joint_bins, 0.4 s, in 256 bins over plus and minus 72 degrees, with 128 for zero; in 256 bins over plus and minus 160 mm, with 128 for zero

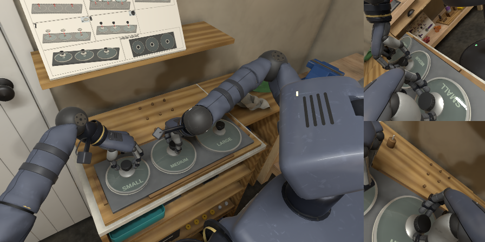R joints 110 13 -97 118 72 -92 111, 440 24 84, -1 0 -100, 99 -12 -1, 36, tips 15 21 124, 24 73 126, 6 72 126, -10 40 65, -21 39 59. L joints 86 58 -75 105 122 -82 -57, 444 194 84, 0 0 -100, 25 97 0, 36, tips 15 -21 125, 24 -72 126, 6 -72 125, -10 -40 65, -21 -39 59. Torso joints 523. Base. Camera 11 306 671, 59 -43 -68, -54 -84 5

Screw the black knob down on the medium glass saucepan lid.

120 153 132 131 133 177 36 95 128 128 128 128 128 128 128 128 128 128 128 128 128 128 128 133 144 124 155 92 156 208 96 128 128 128 128 128 128 128 128 128 128 128 128 128 128 128 127 128 128 128
